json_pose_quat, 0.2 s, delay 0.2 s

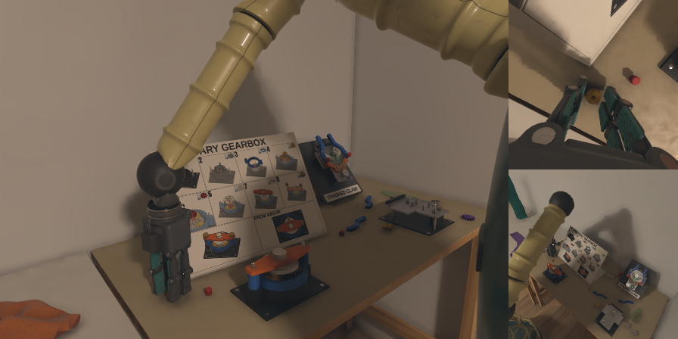R 707 -37 26, 1 0 -100, -100 2 -1, 33. Base. Camera 198 386 431, 56 -79 -26, -82 -57 -3
{"arm": {"position": [0.707, -0.037, 0.026], "rotation": [0.002, -0.700, 0.714, -0.002], "gripper": 0.033}, "base": [0.000, 0.000, 0.000]}

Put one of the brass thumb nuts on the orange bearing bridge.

{"arm": {"gripper": 0.000}}
